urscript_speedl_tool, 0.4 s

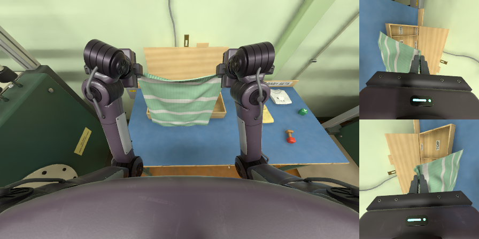R 167 307 410, 0 70 71, 0 71 -70, 4. L -169 307 410, 0 71 70, 0 -70 71, 4. Base. Head 0 57. Camera 785, 0 84 54, 100 0 0

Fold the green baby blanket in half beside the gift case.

speedl(in_tool([0.000, 0.000, 0.000, 0.00, 0.00, 0.00]), a=5) # right
rq_move(250) # right
speedl(in_tool([0.000, 0.000, 0.000, 0.00, 0.00, 0.00]), a=5) # left
rq_move(255) # left
set_base([0.000, 0.000, 0.000])
set_head([0.00, 0.00])
